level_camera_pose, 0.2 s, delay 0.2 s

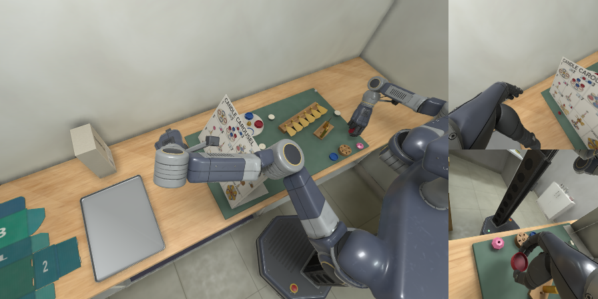R 701 901 666, 0 100 0, -41 0 -91, 36, tips 15 21 124, 23 73 125, 6 72 125, -10 40 60, -21 41 54. L -100 593 342, 14 97 18, 45 10 -89, 96, tips 15 12 123, 21 -106 124, 4 -106 125, -13 -107 122, -28 -104 102. Base. Camera 981, 3 86 51, 100 -4 0
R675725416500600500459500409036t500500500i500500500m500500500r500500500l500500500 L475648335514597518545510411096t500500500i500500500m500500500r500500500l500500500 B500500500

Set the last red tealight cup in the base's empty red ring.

R659709418500600500443500418021t501510498i499495499m500495499r500501497l500501497
